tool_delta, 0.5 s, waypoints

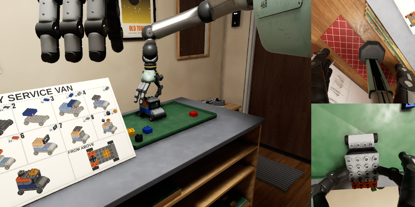R -33 289 1040, -2 100 0, -77 -1 -64, 52, tips 0 -35 134, 23 78 145, 0 34 136, -23 78 145. L -69 3 277, 0 100 0, 10 0 99, 126, tips 0 76 145, 23 -74 147, 0 -74 147, -23 -74 147. Base. Camera 397, -1 29 96, 100 4 0

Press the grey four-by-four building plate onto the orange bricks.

R501499501500500500502t500499502i500500500m500501502r500500500 L500501500500500500500 B500500500
